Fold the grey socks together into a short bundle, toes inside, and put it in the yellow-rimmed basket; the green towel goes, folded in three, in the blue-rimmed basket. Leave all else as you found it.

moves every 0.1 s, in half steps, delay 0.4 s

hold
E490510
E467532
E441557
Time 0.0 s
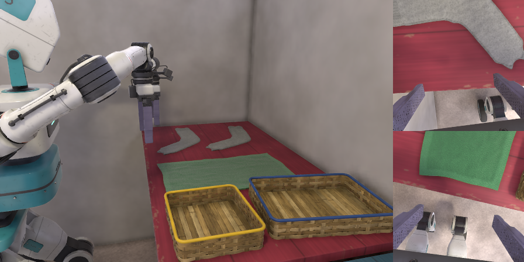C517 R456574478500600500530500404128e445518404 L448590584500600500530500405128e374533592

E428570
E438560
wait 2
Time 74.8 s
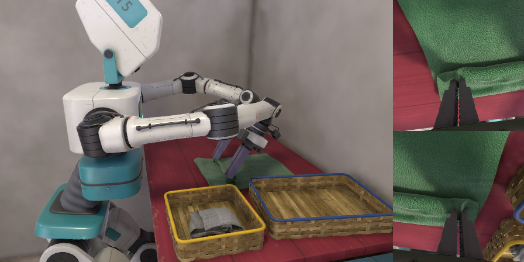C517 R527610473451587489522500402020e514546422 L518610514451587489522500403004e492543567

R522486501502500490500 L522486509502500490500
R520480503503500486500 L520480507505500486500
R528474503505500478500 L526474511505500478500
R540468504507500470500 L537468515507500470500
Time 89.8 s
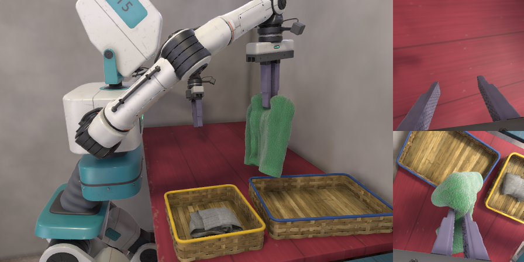C517 R553542448509600502409509459014e493506404 L500592566507595470522469407070e429543618

R519498469500518496500
R509498484498510498500
hold
hold
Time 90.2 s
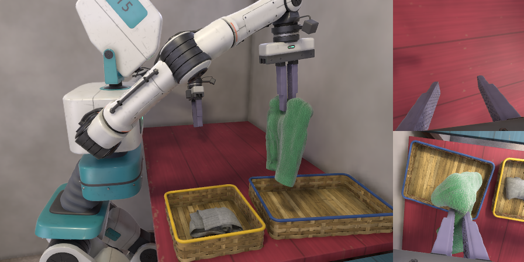C517 R562542435513599502402513484014e493507401 L500592566507595470522469407070e429543618

hold
hold
hold
hold
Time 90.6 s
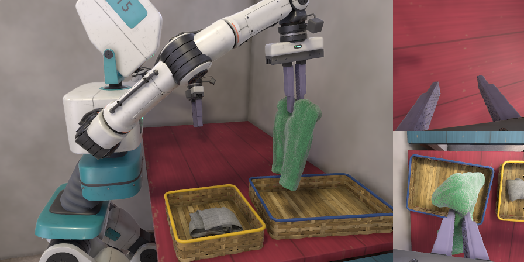C517 R563542432514599500402514489014e493507401 L500592566507595470522469407070e430543618

hold
hold
R502500500
hold
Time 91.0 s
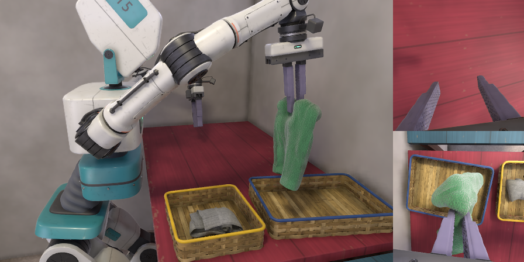C517 R563542432514599500402514489014e493507401 L500592566507595470522469407070e430543618

R500500500
hold
hold
hold
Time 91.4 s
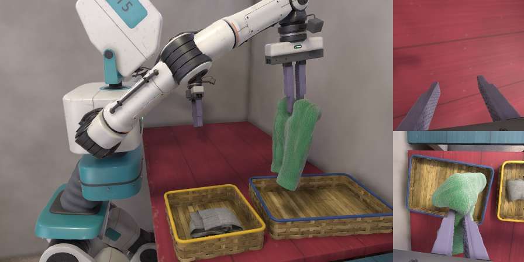C517 R563542432514599500402514489014e493507401 L500592566507595470522469407070e430543618

hold
hold
hold
hold
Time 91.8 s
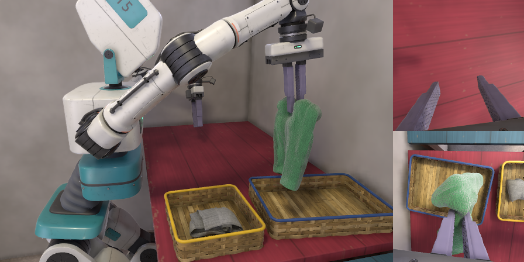C517 R563542432514599500402514489014e493507401 L500592566507595470522469407070e430543618

hold
hold
hold
hold
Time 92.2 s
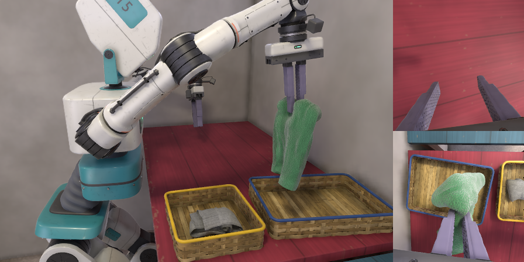C517 R563542432514599500402514489014e493507401 L500592566507595470522469407070e430543618

hold
hold
hold
hold
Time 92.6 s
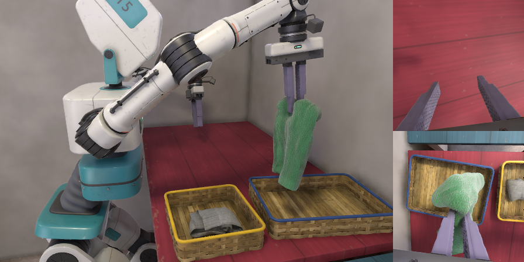C517 R563542432514599500402514489014e493507401 L500592566507595470522469407070e430543618

hold
R496514502e493498486
R492534502502504500500e491502472
R490554502
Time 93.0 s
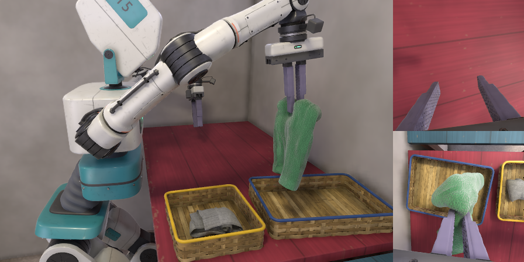C517 R563542432514599500402514489014e493507401 L500592566507595470522469407070e430543618

R490570504502504500500
R494578504
R500580502
R516580503500502500500
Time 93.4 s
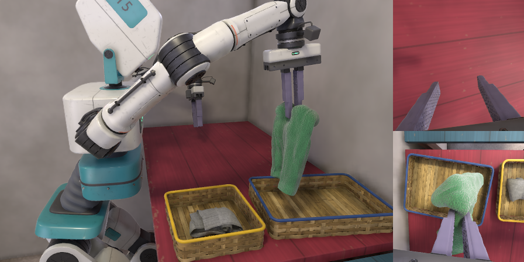C517 R562549432514599501401514490014e492508396 L500592566507595470522469407070e429543618

R530576503
R540572504e524524513
R548568504
R552564504500502496500
